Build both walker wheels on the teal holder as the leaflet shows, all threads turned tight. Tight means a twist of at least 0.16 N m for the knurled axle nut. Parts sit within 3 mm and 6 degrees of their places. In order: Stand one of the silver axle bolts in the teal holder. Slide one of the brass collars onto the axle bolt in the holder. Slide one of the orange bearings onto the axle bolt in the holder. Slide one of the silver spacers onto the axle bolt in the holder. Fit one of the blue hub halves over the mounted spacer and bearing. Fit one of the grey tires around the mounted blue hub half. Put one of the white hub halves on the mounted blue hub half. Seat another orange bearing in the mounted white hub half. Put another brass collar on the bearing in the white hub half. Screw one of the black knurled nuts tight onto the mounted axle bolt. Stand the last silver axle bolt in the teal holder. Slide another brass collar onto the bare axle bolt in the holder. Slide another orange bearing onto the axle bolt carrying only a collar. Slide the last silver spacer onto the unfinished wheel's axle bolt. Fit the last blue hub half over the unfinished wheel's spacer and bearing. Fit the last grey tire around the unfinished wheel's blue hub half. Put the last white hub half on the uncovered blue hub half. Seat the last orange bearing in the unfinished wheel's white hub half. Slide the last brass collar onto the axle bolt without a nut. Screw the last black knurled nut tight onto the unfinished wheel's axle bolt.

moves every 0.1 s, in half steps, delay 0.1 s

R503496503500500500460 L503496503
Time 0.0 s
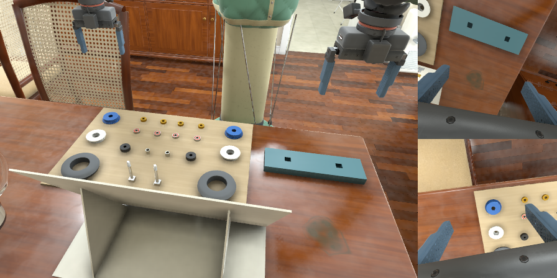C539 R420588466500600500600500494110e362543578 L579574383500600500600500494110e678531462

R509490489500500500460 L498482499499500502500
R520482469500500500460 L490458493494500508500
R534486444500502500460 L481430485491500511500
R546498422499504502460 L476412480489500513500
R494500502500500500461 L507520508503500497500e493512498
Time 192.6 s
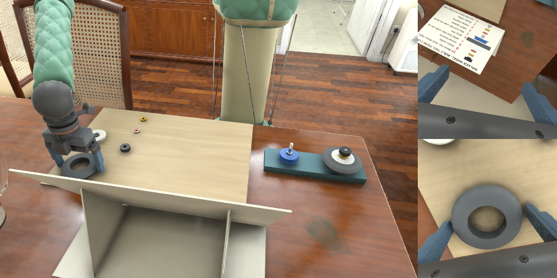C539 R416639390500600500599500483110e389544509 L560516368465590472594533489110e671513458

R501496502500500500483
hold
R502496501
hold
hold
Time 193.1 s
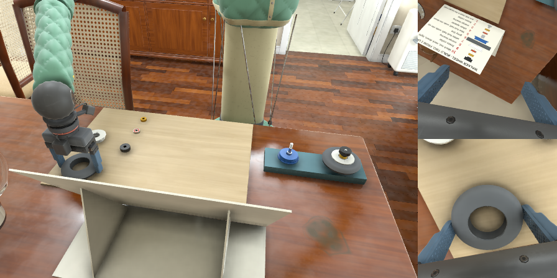C539 R416639390500600500599500483099e389544509 L560516368465590472594533489110e671513458

hold
R505492503500500500493
R520478503
R538460503
R569452507
R594454508
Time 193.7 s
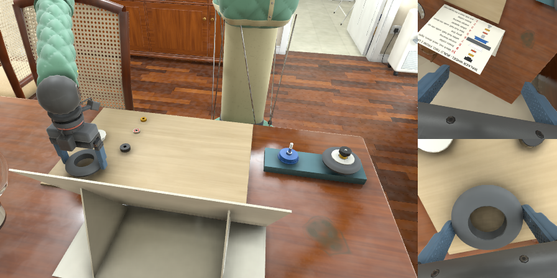C539 R424633390500600500599500483099e389542508 L560516368466590472594533489110e671513458

R604462507
R609468508
R609472508e537500456
R610474508e541498453
R613474509
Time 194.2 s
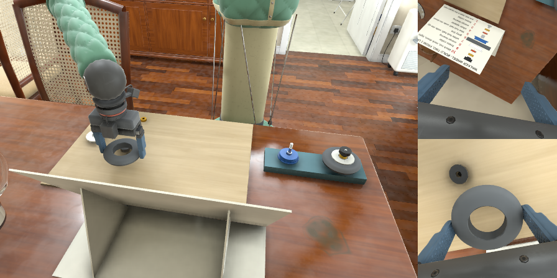C539 R453625392500600500599500483099e394540501 L560516368465590472594533489110e671513458

R611476510
R612476507
R609480508
R611480510
R609482508e561504445
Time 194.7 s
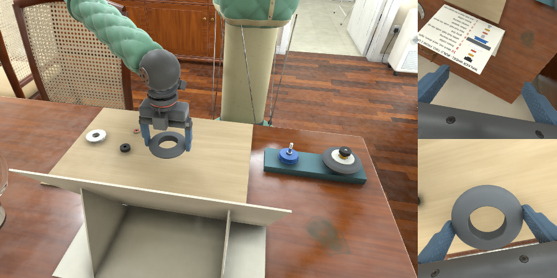C539 R486620394500600500599500483099e404540491 L560516368465590472594533489110e670513458

R610482508
R612482507
R610484508
R611486510
R611488510
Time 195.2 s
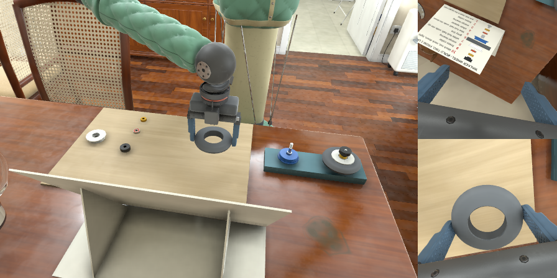C539 R513617396500600500599500483099e419540479 L560516368465590472594533489110e670513458

R611488510
R613490509
R610492508e589506454
R610494508
R609498508
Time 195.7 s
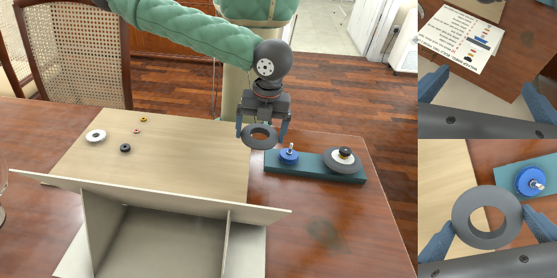C539 R543616397500600500599500483099e440540467 L560516368465590472594533489110e670513458

R598514509
R581530508
R547546505
R514550504
R494532502
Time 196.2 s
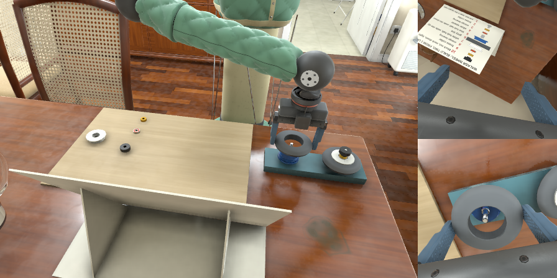C539 R561625398500600500599500483099e454546463 L561517368465590472594533489110e670513458

hold
hold
hold
hold
hold
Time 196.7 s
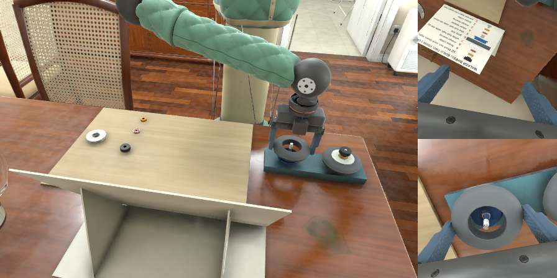C539 R561627398500600500599500483099e454547463 L561516368465590472594533489110e671513458

R497496503
R495496504
hold
hold
hold
R498506501
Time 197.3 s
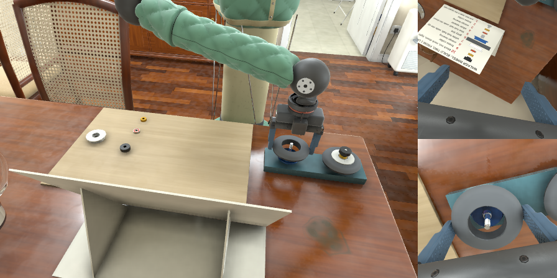C539 R560627398500600500599500483099e454547463 L560516368465590472594533489110e670513458

R498514501
R497514503
R499512502
R499512502
R499510502
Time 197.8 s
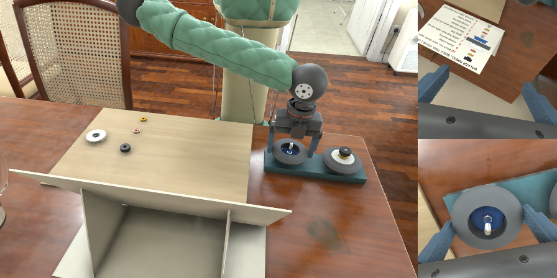C539 R560632398500600500599500483099e454550463 L560517368465590472594533489110e670513458

hold
R499498502
hold
hold
R499498502500500500510
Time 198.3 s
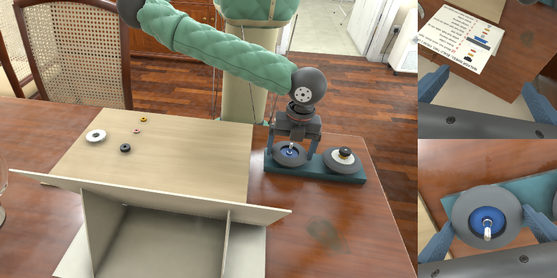C539 R560633398500600500599500483099e454550463 L560516368465590472594533489110e670513458

hold
hold
hold
R498482501
R498460501
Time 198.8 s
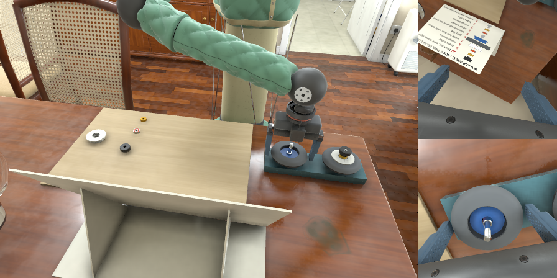C539 R560632398500600500599500483109e454550463 L560517368465590472594533489110e670513458

R488438503498500501464
R471426508
R445436512
R417462516
R399480519
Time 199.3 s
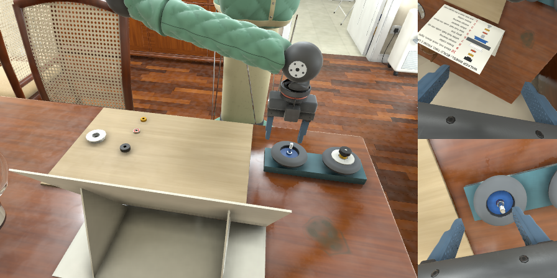C539 R549617400500600499599500483073e442541467 L560516368465590472594533489110e670513458

R397490519
R397494517
R397496517
R395498520
R398500521
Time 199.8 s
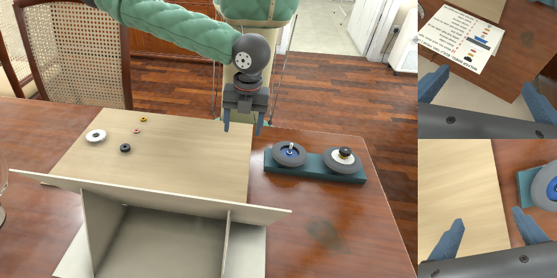C539 R521616405500600499599500483073e419540479 L560516368465590472594533489110e670513458

R395502520e440500544
R397502519e442498546
R397504517e445500547
R399506519e451502545
R399506519
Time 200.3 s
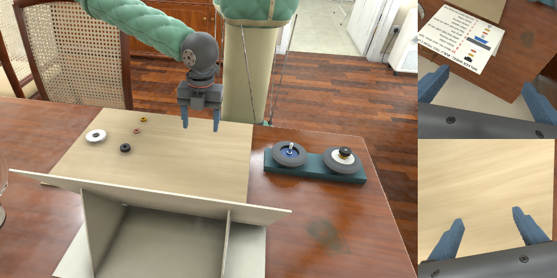C539 R493618410500600499599500483073e401538494 L560516368465590472594533489110e670513458

R397506519
R400506521
R397508519
R399508519
R399510519e467498545
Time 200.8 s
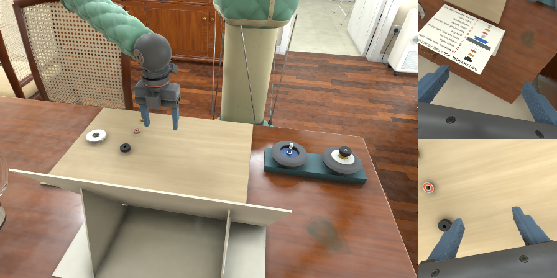C539 R464621414500600499599500483073e386538511 L560516368465590472594533489110e670513458

R401512518
R403512518
R399514519
R399516519
R402518520
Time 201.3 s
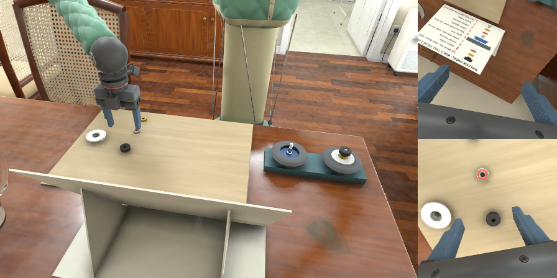C539 R434626419500600500599500483073e376537527 L560516368465590472594533489110e670513458

R404522520
R415524516e491504519
R437524512
R459516508
R485506506
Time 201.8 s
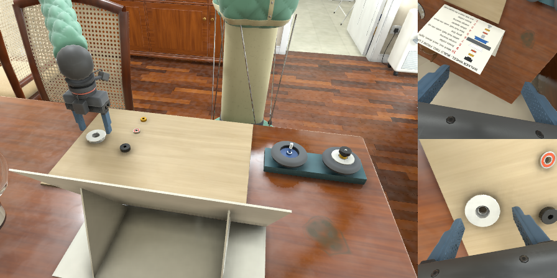C539 R416632422500600500599500483073e372537536 L560516368465590472594533489110e671513458

hold
hold
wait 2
R504496501
hold
hold
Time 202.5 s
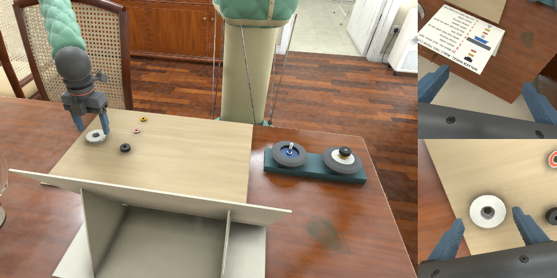C539 R416632422500600500599500483073e372537536 L560516368465590472594533489110e670513458

hold
R503510503
R503524503
R503522503
R501510504
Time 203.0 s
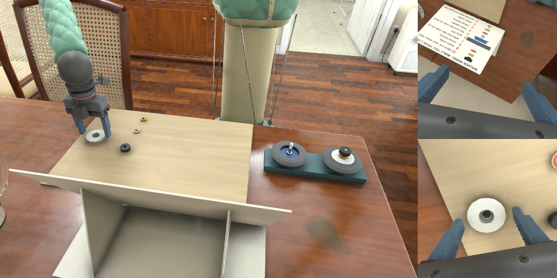C539 R417637423500600500599500483073e372539535 L560516368465590472594533489110e671513458

R501502502
hold
hold
R503496503500500500478
hold
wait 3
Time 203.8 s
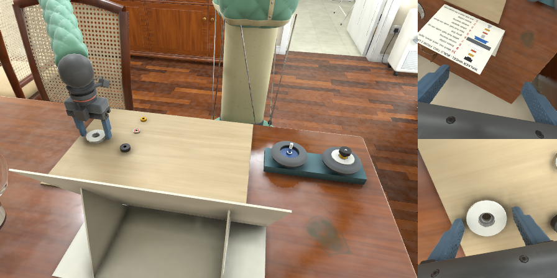C539 R417637423500600500599500483073e372539535 L560516368465590472594533489110e671513458

hold
hold
hold
R504492501
R514476498
R532460495
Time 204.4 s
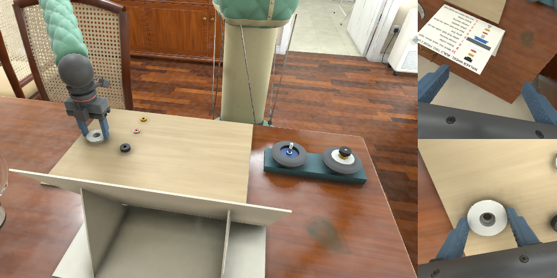C539 R417637423500600500599500483058e373539535 L560516368465590472594533489110e671513458

R562454490
R590454487e526494445
R601462483
R603468483
R604474485
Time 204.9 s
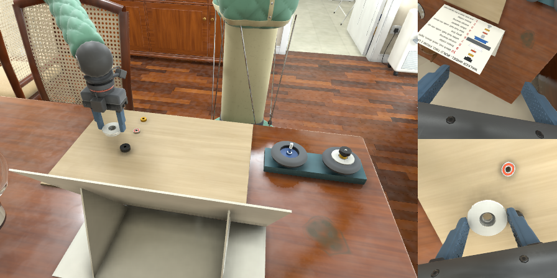C539 R440626418500600500599500483058e377537524 L560516368465590472594533489110e670514458

R604476485
R606478484
R606478484e553504424
R606480484
R605482482
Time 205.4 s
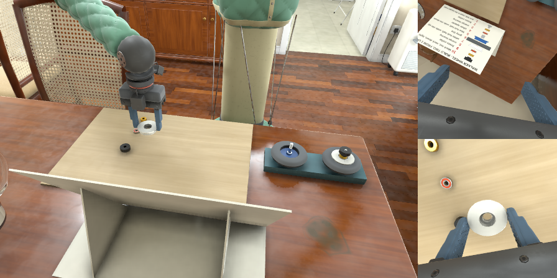C539 R465621414500600500599500483058e388537508 L560516368466590472594533489110e670513458

R605486482
R603484483
R606486484
R608486483e573504429
R608486483
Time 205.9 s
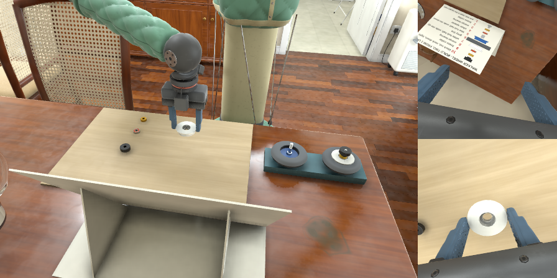C539 R494618409500600500599500483058e404538491 L560516368466590472594533489110e670513458

R605486482
R608490483
R608490483
R606492484
R606492484
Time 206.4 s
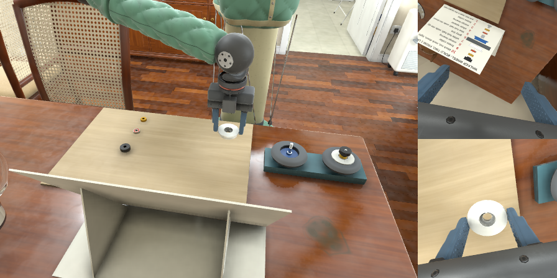C539 R523616403500600500599500483058e424540476 L560516368465590472594533489110e670513458

R604494485
R602496485
R583498486
R562500490
R534500496
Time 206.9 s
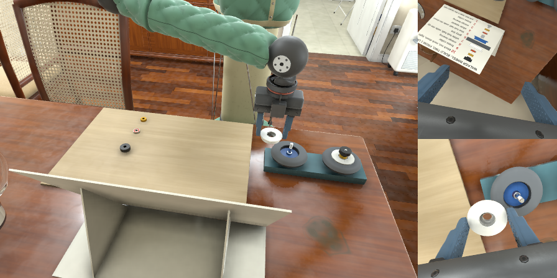C539 R549615399500600500599500483058e444541466 L560517368465590472594533489110e670513458

hold
hold
hold
hold
hold
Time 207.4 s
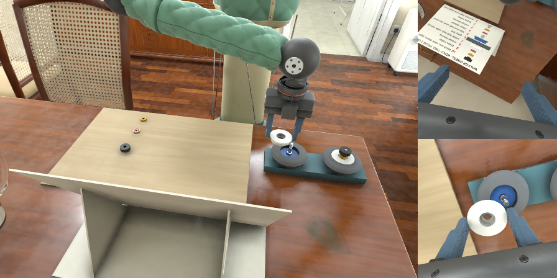C539 R552616398500600500599500483058e445542465 L560516368465590472594533489110e670513458

R497496503
R494498502
hold
hold
R499496502
